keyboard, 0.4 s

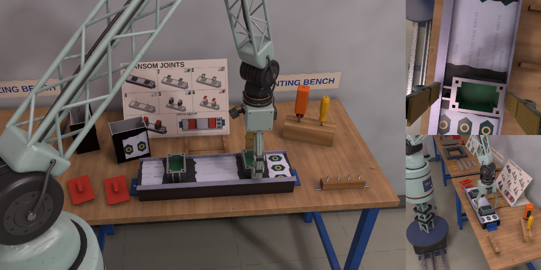R 146 896 1014, 0 100 0, -6 0 100, 134. Base. Camera 993, -2 61 79, 100 3 0

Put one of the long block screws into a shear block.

> r13 x1
